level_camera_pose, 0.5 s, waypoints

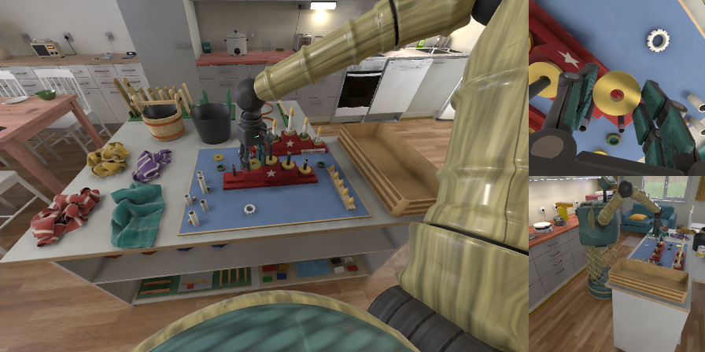R -39 421 528, 0 100 1, -83 0 -56, 52. Base. Head -20 43. Camera 593, 0 68 73, 100 0 0
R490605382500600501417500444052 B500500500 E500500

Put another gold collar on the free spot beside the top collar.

R488598394500600500493500400050
